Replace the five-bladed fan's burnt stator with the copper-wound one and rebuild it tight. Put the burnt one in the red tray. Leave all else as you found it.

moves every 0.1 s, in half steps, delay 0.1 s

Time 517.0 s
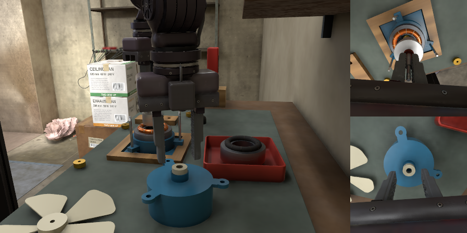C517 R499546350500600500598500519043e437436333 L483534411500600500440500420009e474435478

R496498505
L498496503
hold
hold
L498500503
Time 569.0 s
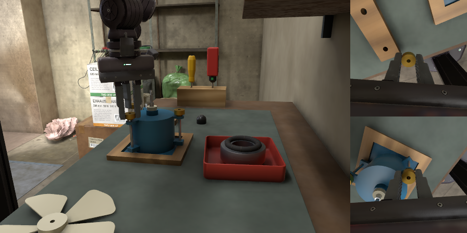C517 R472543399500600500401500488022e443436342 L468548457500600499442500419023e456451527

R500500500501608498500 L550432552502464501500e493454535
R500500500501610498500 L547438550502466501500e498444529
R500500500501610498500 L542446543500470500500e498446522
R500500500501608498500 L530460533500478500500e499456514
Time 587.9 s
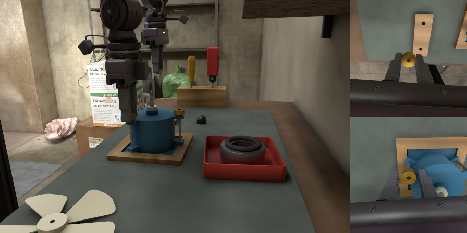C517 R472544399500600500493500600033e446428347 L483529473500600500475500403023e454436536

R498498499500392500500e497506495
R497500498500390500500e500504500
R497498498500392500500e500502500
R498498499500392500500e500506500
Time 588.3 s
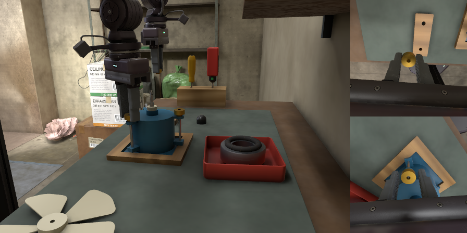C517 R472544399500600499421501561033e446428347 L483529473500600500475500403023e454436536

R498500499500396500500
R498498499500414500500e500498503
R496498499500438500467
R494500498500464500500
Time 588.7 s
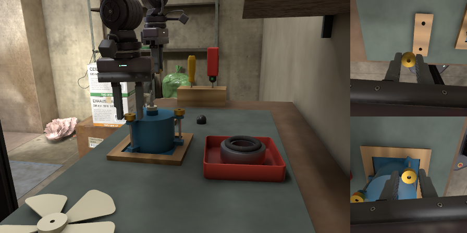C517 R472544399500600500400500501033e446428347 L483528473500600500475500403023e454436536

hold
R498498499500518500500
R497500498500546500500
R497500498500576500500
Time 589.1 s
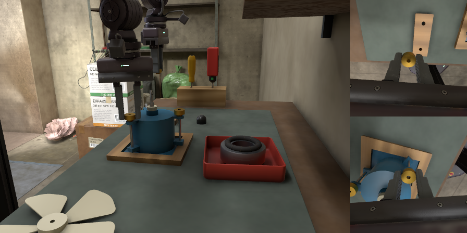C517 R472544399500600500400500495024e446428347 L483529473500600500475500403023e454436536

R497500498502598501500
R497500498503606500500
R497500498501608498500
R497500498500610500500
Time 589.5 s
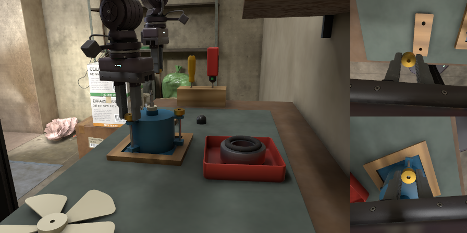C517 R472544399500600500423500564024e443436343 L483528473500600500475500403023e454436536

R497500498500610500500
R497500498500608500500
R497500498502608501500
R497500498503608500500
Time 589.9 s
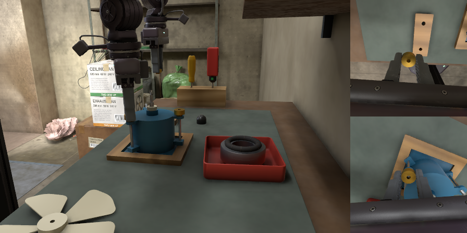C517 R472544399500600499496501600024e440443340 L483528473500600500475500403023e454436536

R497500498501608498500
R497500498500610500500e493524499
R497500498502610501500
R497500498503608500500e493518499
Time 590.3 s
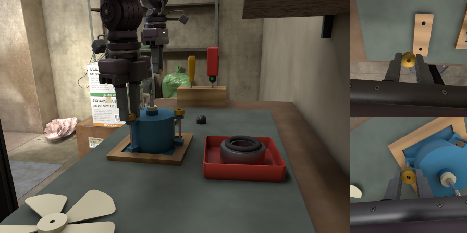C517 R472544399500600499572500570024e437449339 L483529473500600500475500403023e454436536

R497500498501608498500e499504502
R497500498501608498500e503498505
R497500498501608498500e502500504
R497500498501608498500e502500504
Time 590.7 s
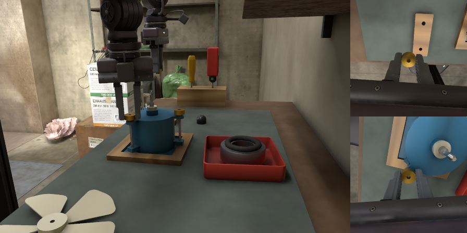C517 R472544399500600500600500493024e437450339 L483528473500600500475500403023e454436536

R497500498501608498500e500502503
R497500498501610498500e502502504
R497500498500610500500e502502504
R497500498500608500500e502500504
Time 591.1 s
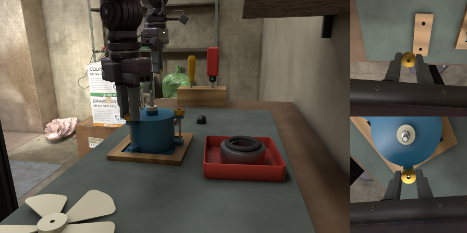C517 R472544399500600500562500421024e437450339 L483529473500600500475500403023e454436536

R497500498501604498500e500502503
R497500498501586498500
R497500498502562501510
R497500498502536501500
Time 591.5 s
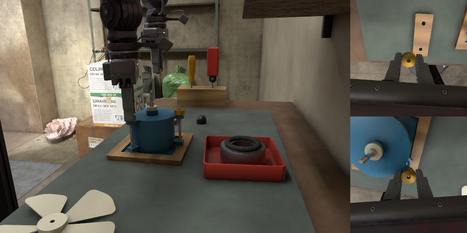C517 R472544399501600499501499400024e437451339 L483529473500600500475500403023e454436536

R497500498501518498500
R498498499
hold
hold
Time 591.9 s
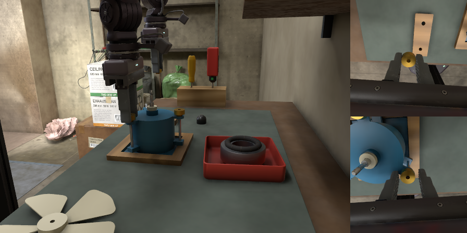C517 R472544399500600500483500401034e436452339 L483528473500600500475500403023e454436536

hold
hold
hold
R497500498500476500500
R497500498500450500500e511484506
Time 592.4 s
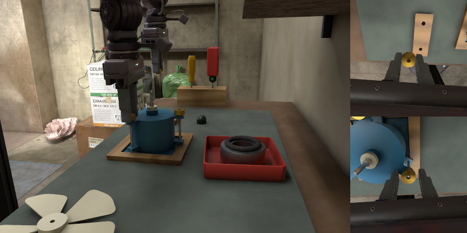C517 R472544399500600500491500400034e436452339 L483528473500600500475500403023e454436536

R497498500500426500500
R497498500500406500500
R498498499498396499500
R498498499498394499500e515472510
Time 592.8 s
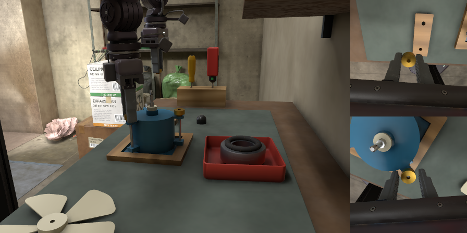C517 R472544399500600500555500416034e438447339 L483528473500600500475500403023e454436536

R496498499500396500500
R497498498500396500500
R498498499500396500500e514470511
R498498499500396500500
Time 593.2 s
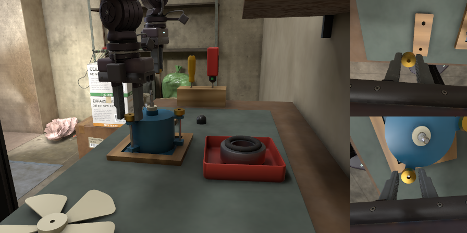C517 R472544399500600500596500472034e440443340 L483528473500600500475500403023e454436536

R497498500498396499500
R496500499498396499500
R497500498500394500500e514470518
R497498498500396500500
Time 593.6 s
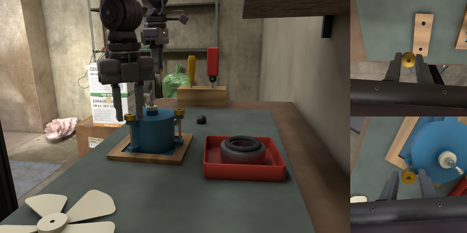C517 R472544399500600500587500550034e443436343 L483528473500600500475500403023e454436536

R497498498500396500500
R496498499500396500500
R498498499498396499500e506482512
R498498499498396499500e504498508
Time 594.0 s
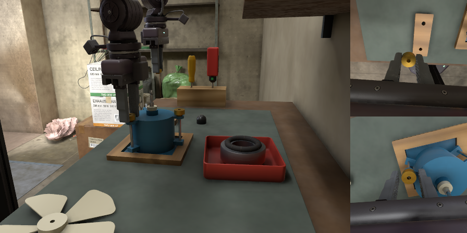C517 R472544399500600500524500597034e445429346 L483528473500600500475500403023e454436536

R498500499500396500500e500498503
R498498499500396500500e500502500
R497498498500394500500e498500499
R497498498500396500500e502500504
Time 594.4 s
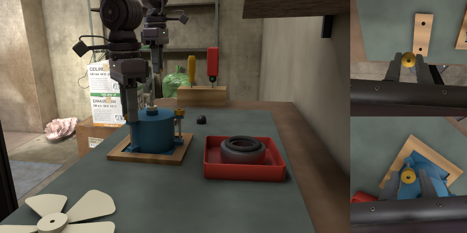C517 R472545399500600499447501585034e446428347 L483529473500600500475500403023e454436536

R498498499500396500500e500498503
R497500498500396500500e500508500
R498498499500396500500e502500504
R498498499500398500500e502504504
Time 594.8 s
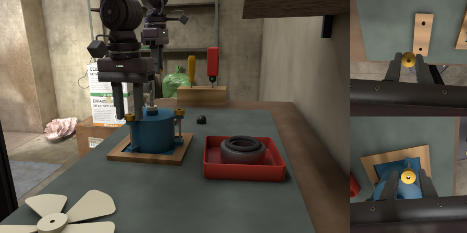C517 R472544399500600500402500521034e446428347 L483529473500600500475500403023e454436536

R498498499500416500500
R497500498500440500466
R496500499501464498500
hold
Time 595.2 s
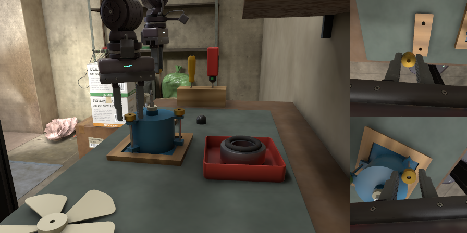C517 R472544399500600500407500463034e446426348 L483528473500600500475500403023e454436536

R498498499500518500500
R498498499500546500500
R497498498500574500500
R497498498500594500500
